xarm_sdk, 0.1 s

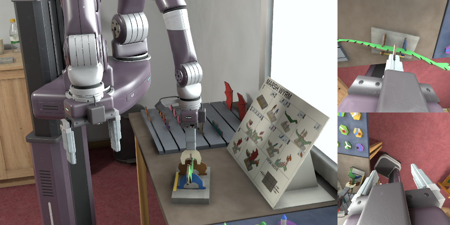R 165 -440 288, 0 0 -100, -71 -71 0, 94. L 304 -41 129, 1 -1 -100, 13 -99 1, 4. Base. Camera 553 -1306 719, -23 91 -35, 97 23 -4
right.set_servo_cartesian([165.5, -439.7, 287.9, -179.9, -0.1, -44.8])
right.set_gripper_position(850)
left.set_servo_cartesian([303.7, -40.6, 128.7, 179.6, -0.5, 7.4])
left.set_gripper_position(41)
base.move(0.0, 0.0, 0.0)

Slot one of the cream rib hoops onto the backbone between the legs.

right.set_servo_cartesian([165.6, -440.2, 287.7, -180.0, -0.2, -44.8])
left.set_servo_cartesian([305.4, -41.0, 126.1, 179.6, -0.5, 7.4])
left.set_gripper_position(3)
base.move(-0.2, -0.1, 0.0)
